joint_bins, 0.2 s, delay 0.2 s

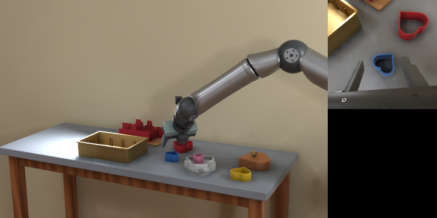R joints 1 57 14 69 -72 46 -82, 800 -42 77, 50 -50 -71, -70 -71 1, 63. Torso joints 483. Camera 31 1522 615, 45 -86 -23, -89 -45 -1

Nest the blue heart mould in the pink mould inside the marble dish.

128 136 126 122 127 125 129 147 128
